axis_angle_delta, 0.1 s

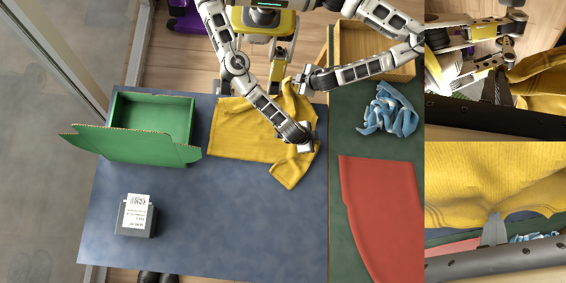R 457 232 17, -16 54 -83, -98 -16 8, 0. L 228 151 60, -42 -31 -85, 91 -14 -40, 4. Base. Camera 863 -106 1220, -29 -3 -96, -10 100 0

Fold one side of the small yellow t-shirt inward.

right position: 0.0 0.0 -0.4; rotation: -0.95 -0.30 -0.11 0.2
left position: -0.7 0.3 -1.4; rotation: -0.01 0.88 -0.47 2.3; gripper: 0.1
base: 0.0 0.0 0.0
